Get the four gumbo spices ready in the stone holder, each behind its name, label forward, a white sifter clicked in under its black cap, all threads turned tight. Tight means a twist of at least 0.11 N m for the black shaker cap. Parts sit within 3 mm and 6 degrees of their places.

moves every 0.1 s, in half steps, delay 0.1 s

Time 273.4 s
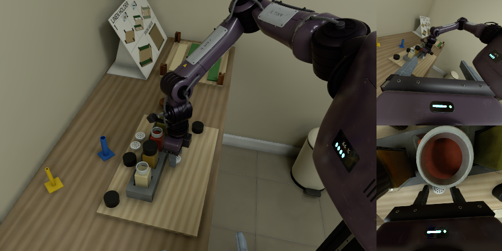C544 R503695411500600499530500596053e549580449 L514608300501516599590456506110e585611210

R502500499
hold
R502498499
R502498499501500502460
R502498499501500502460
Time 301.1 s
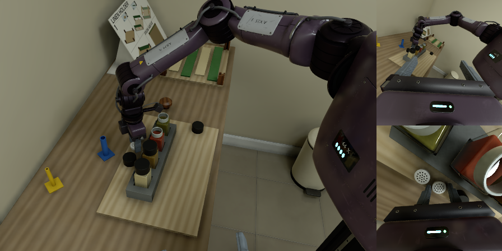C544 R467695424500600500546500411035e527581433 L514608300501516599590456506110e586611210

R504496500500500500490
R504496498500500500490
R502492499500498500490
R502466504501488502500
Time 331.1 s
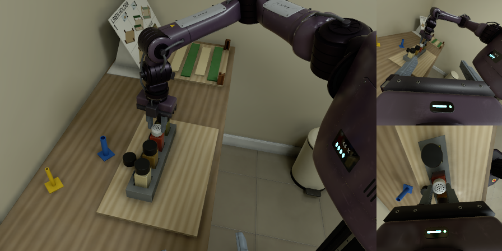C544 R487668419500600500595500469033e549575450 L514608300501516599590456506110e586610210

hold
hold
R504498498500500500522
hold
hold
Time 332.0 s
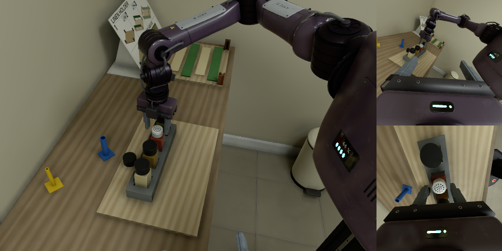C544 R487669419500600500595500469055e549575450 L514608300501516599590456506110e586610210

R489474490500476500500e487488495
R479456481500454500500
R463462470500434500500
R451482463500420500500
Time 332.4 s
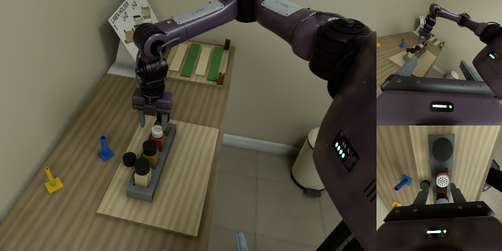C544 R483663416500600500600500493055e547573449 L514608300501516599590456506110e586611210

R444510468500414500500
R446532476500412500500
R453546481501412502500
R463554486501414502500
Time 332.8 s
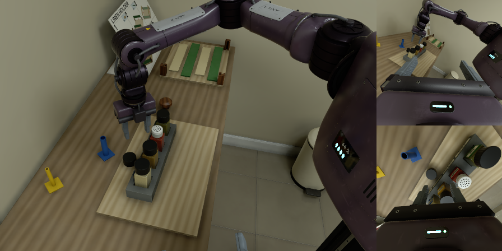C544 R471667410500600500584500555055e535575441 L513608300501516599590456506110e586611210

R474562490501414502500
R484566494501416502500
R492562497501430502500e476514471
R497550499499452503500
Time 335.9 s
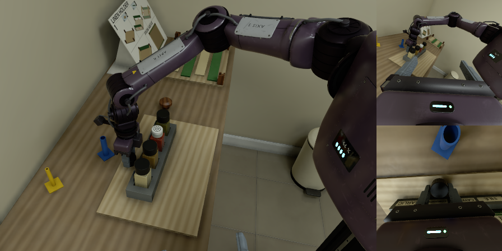C544 R465695408500600500518500598043e524585428 L514608300501516599590456506110e586610210

R504498500500500500505
R501480502500486500500
R495450502500462500500
R493426503500438500500
R497418508500418500500
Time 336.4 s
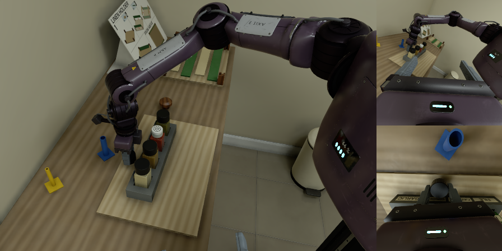C544 R464690408500600500504500600043e525582429 L514608300501516599590456506110e586610210

R507418510500408500500
R517420514500404500500
R532426519500404500500
R547436523502404499500e537460534 Le496500502
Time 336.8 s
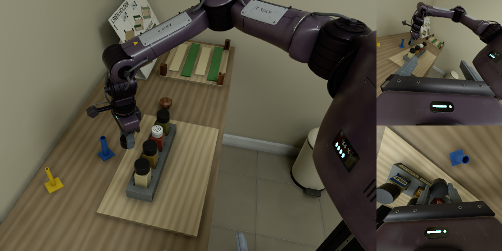C544 R465673410499600500441500581043e528571435 L514608300501516599590456506110e586610210

R563452525502404499500
R572468525499404498500
R571484523499414498500
R564496518500436500500
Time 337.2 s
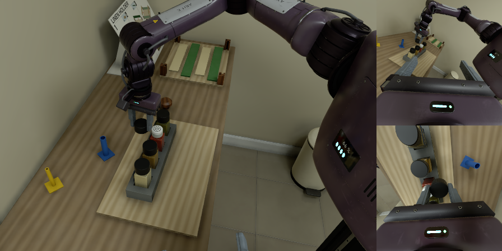C544 R477662416499600500402499520043e540565445 L514608300501516599590456506110e586610210

R547504512502460499500
R522504506
R506502499500496500500
hold
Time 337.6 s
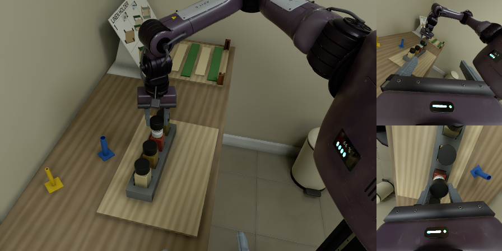C544 R487662419500600500401500487043e548567450 L514608300501516599590456506110e586610210

hold
hold
R503508501500494500500
R503520501500486500500
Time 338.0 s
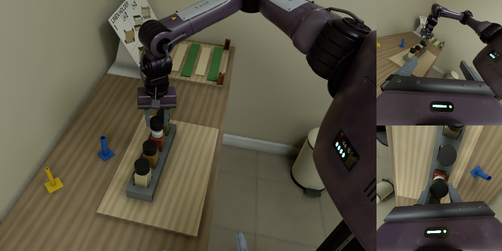C544 R487662419500600500401500487043e549567450 L514608300501516599590456506110e586610210

R502526499500484500500
R502524499500486500500
R502520499500492500500
R502516499500504500500
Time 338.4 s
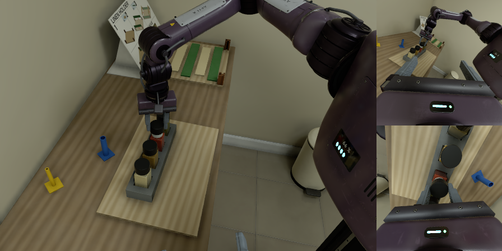C544 R487668419500600500403500476043e547567449 L514608300501516599590456506110e586610210

R504508498500546500500
R504502498501590502500e497500499
R502502499500612500500
R502502499500614500500
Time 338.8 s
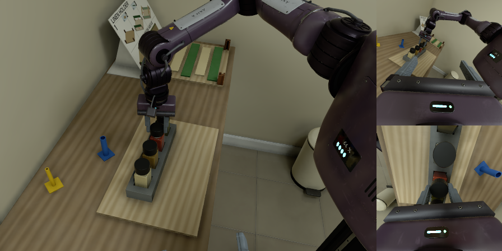C544 R487670419500600500400500509043e547568449 L514608300501516599590456506110e586610210

R502502499500614500500
R502502499500616500500
R503502501500616500500
R504502500501614502500e498502501
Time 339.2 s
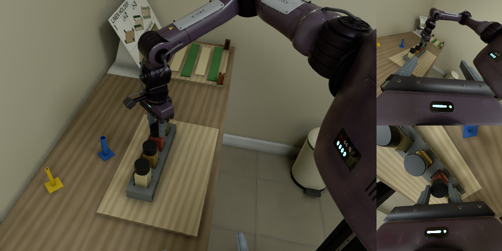C544 R487670419500600500443500582043e546569449 L514608300501516599590456506110e586610210

R504502500501614502500
R502502499500614500500
R502502499500614500500
R502502499500614500500
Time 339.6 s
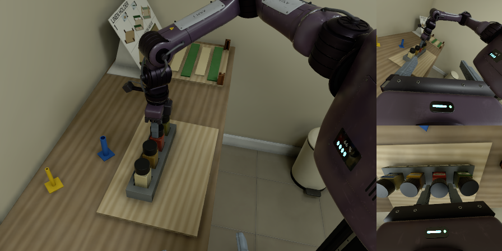C544 R487670419500600500525500597043e547570449 L514608300501516599590456506110e586610210

R502502499500616500500e495502498
R504502498500616500500
R504502498500614500500
R502502499500614500500
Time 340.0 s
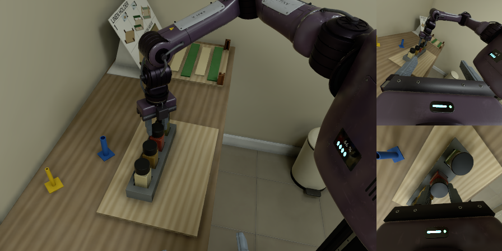C544 R487670419500600500590500544043e547571449 L514608300501516599590456506110e586610210

R502502499498614501500
R504502498498614501500e495500498 Le496500500
R504502498500614500500
R502502499500614500500
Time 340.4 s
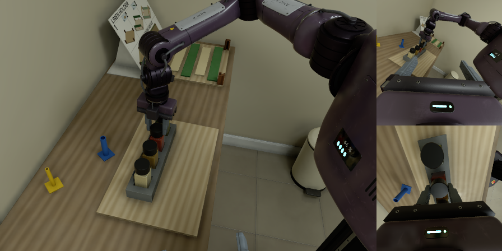C544 R487670419500600500592500461043e548572449 L514608300501516599590456506110e586610210

R502502499498614501500
R502502499498616501500
R502502499500616500500
R502502499500614500500e495502498
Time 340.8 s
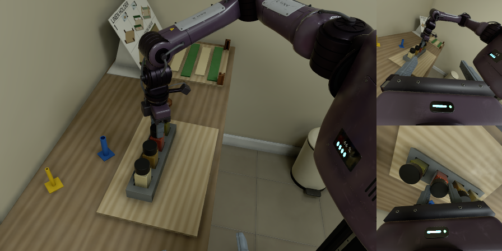C544 R487670419500600500530500405043e548573449 L514608300501516599590456506110e586610210

R502502499498614501500
R502502499498606501500
R502502499500566500500
R502502499500524500500
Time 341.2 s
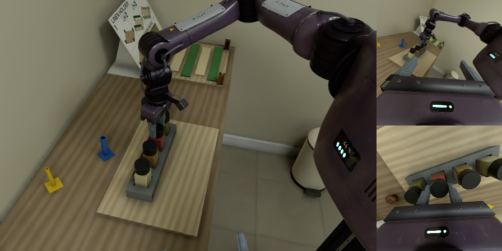C544 R487670419500600500449500414043e548573449 L514608300501516599590456506110e586610210

hold
hold
R502502499500500500510
hold
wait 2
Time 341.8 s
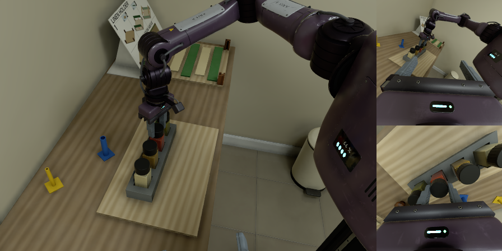C544 R487670419500600500440500420043e548574449 L514608300501516599590456506110e586610210

hold
hold
R504498498500492500500
R504496498500452500500
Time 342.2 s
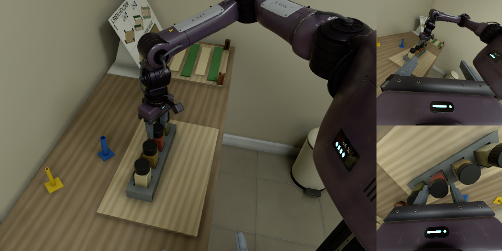C544 R487671419500600500441500419053e548574449 L513608300501516599590456506110e586610210

R502494499500412500500
R502494499499392503500e496490500
R502496499498388501500
R502498499500388500500
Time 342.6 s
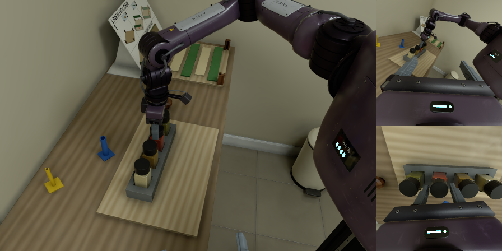C544 R487670419500600500503500400053e548573449 L514608300501516599590456506110e586610210

R502500499503390501500
R502498499501390502500
R502498499500388500500
R502498499500388500500
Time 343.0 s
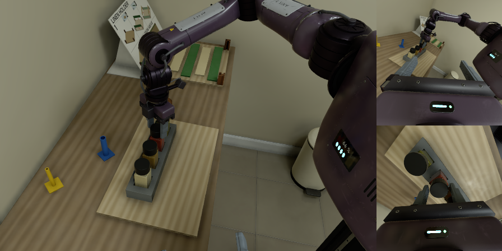C544 R487671419500600500577500436053e548572449 L514608300501516599590456506110e586610210

R502498499500388500500e492492497
R502498499501390502500
R502498499501390502500
R504498500502388499500
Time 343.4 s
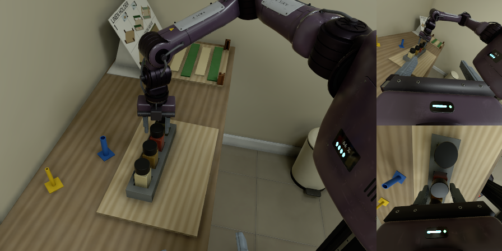C544 R487670419500600500599501515053e547571449 L514608300501516599590456506110e586610210

R504498498500388500500
R502498499500388500500e490492498
R502498499500390500500
R501498497501390502500
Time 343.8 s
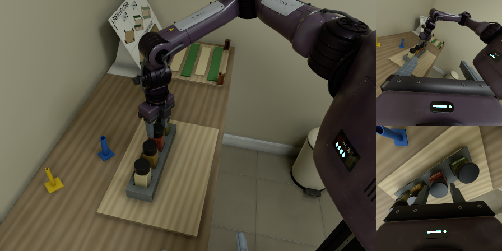C544 R487670419500600500553500585053e547570449 L514608300501516599590456506110e586610210

R504500498501390502500
R503498501500388500500
R502498499500396500500
R502498499500436500500
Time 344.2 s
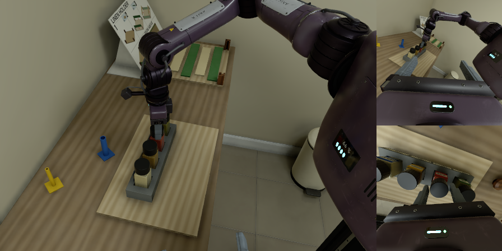C544 R487671419500600500473500596053e547570449 L514608300501516599590456506110e586610210

R502498499500478500500
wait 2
R504498498500500500496
hold
R502498499500500500496
hold
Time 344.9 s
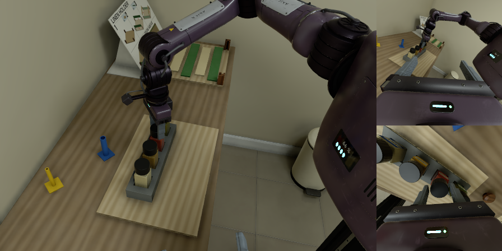C544 R487671419500600500455500589053e547570449 L514608300501516599590456506110e586610210

hold
R502498499500500500496
Re493492499
R504498498501500502496
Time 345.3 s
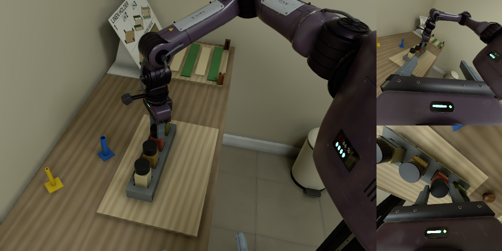C544 R487671419500600500455500589049e547570449 L514608300501516599590456506110e586610210

hold
R503498501500500500496
R502498499
R502498499500500500496
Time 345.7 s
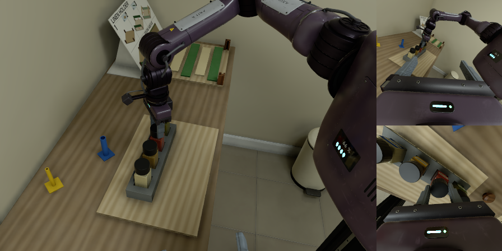C544 R487671419500600500455500589044e547569449 L514608300501516599590456506110e586610210

hold
R502498499500500500496
R502498499500508500505
R504500498500548500500
R504500498500592500500
R504500498500610500500
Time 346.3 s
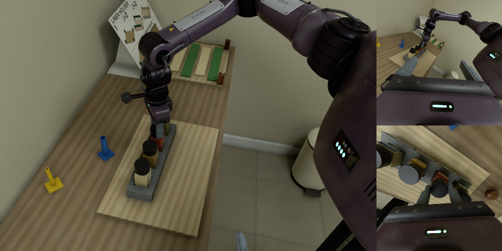C544 R487671419500600500470500595043e547569449 L514608300501516599590456506110e586610210

R504500498500612500500
R504500498500614500500
R502500499500614500500e495500498
R502500499500614500500
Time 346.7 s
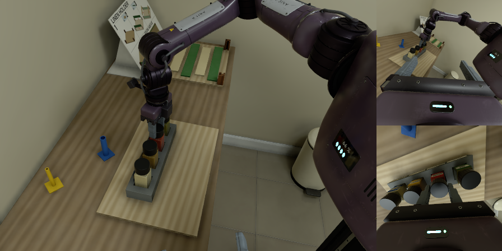C544 R487671419500600500552500586043e547571449 L514608300501516599590456506110e586610210

R502500499500614500500
R504500498500614500500
R504500498498612501500
R504500498498614501500e493498499
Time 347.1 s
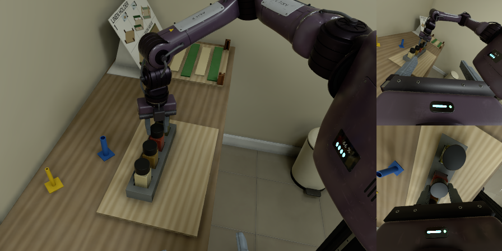C544 R487671419500600500599500516043e547572449 L514608300501516599590456506110e586610210

R502500499500614500500
R502500499500614500500
R502500499500614500500
R502500499500614500500
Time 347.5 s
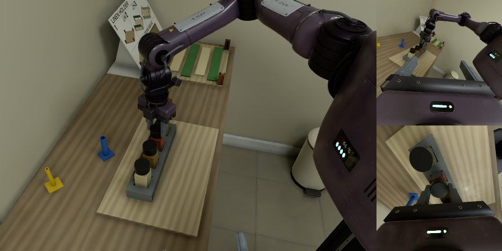C544 R487671419500600500576500435043e547572449 L514608300501516599590456506110e586610210

R502500499500614500500
R504500498500614500500
R504500498500608500500
R504500498500588500500e495498498
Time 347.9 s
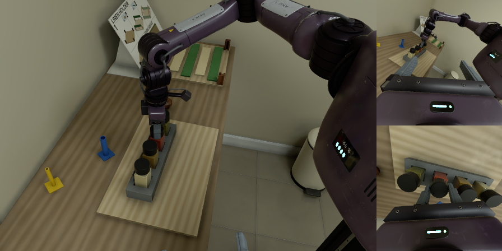C544 R487671419500600500500500400043e548573449 L514608300501516599590456506110e586610210

R504500498500564500500
R502500499500536500500
R503500501500514500500
hold
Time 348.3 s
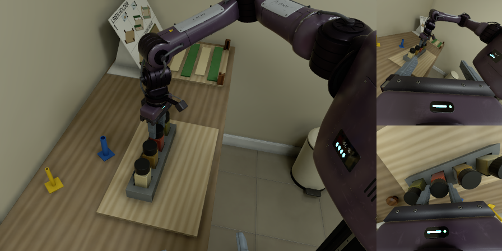C544 R487671419500600500454500411043e548573449 L514608300501516599590456506110e586610210

hold
R502500499500502500517
hold
hold
hold
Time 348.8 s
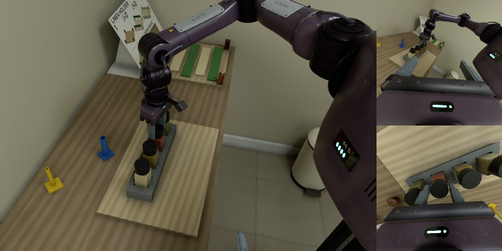C544 R487671419500600500453500412057e548573449 L514608300501516599590456506110e586610210

hold
hold
R506482499502492505500
R513456501505476511500
R529438501509460516500
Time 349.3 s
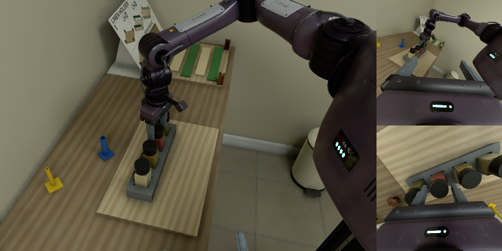C544 R487670419499600501455500411060e549573450 L513608300501516599590456506110e586610210

R546436502513450520500
R559442505516444521500
R565448509520442520500
R561458510520450515500
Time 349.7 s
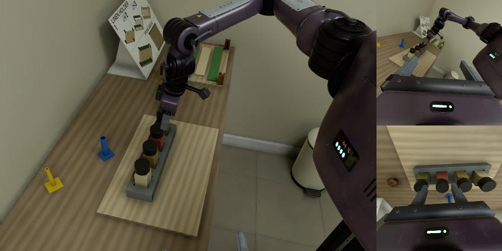C544 R496657419483598506489505401060e566570456 L514608300501516599590456506110e586610210

R550468509516464511500
R535480506509478507500
hold
hold
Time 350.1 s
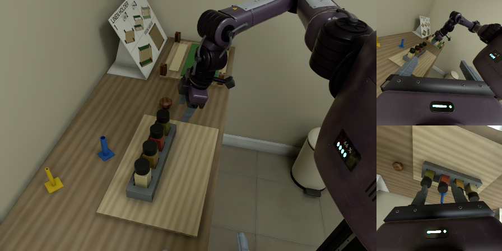C544 R507650421471595511517517403060e584569458 L514608300501516599590456506110e585610210

R500500500500500500500
hold
hold
hold
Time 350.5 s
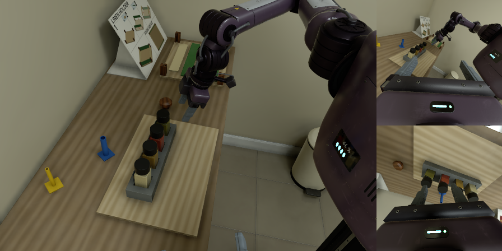C544 R507650422471595511518517403060e584569458 L513608300501516599590456506110e585610210

R504498498
hold
R503498501
hold
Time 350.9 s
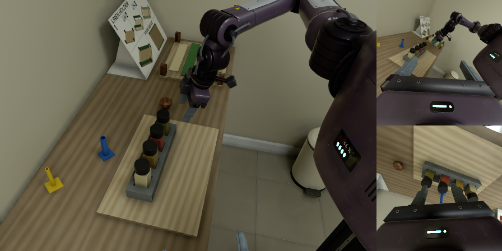C544 R507650422471595511517517403060e584569458 L514608300501516599590456506110e586610210

hold
hold
hold
hold
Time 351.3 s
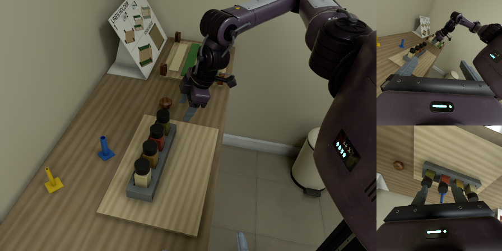C544 R507650422471595511517517403060e585569458 L514608300501516599590456506110e586610210

hold
hold
hold
hold
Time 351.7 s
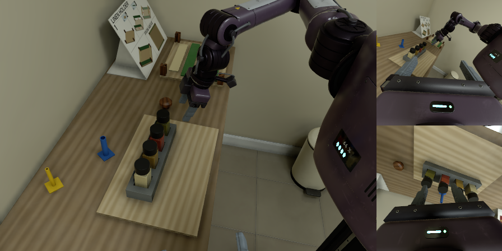C544 R507650422471595511517517403060e585569458 L514608300501516599590456506110e586610210

done
